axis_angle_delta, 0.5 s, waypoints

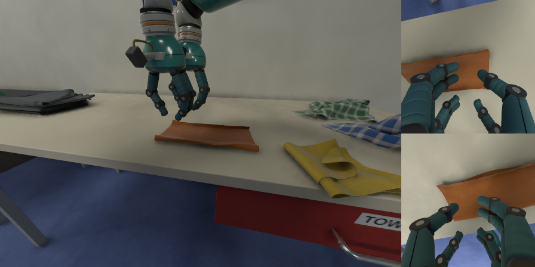R 581 36 885, -9 5 -99, -40 -92 -1, 31, tips 0 -25 145, 12 23 147, -12 24 147. L 506 69 883, 9 -4 -99, 41 91 0, 31, tips 0 25 145, 12 -23 147, -12 -24 146. Base. Head 0 26. Camera 192 0 975, 90 0 -44, 0 -100 0

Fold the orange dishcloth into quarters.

right position: 0.0 0.0 0.0; rotation: 0.62 -0.78 -0.05 0.1; gripper: 3.1; thumb: 0.0 0.0 0.0; index: 0.0 0.0 0.0; middle: 0.0 0.0 0.0
left position: 0.0 0.0 0.0; rotation: 0.78 0.63 0.02 0.1; gripper: 3.1; thumb: 0.0 0.0 0.0; index: 0.0 0.0 0.0; middle: 0.0 0.0 0.0
base: 2.3 -6.1 10.7
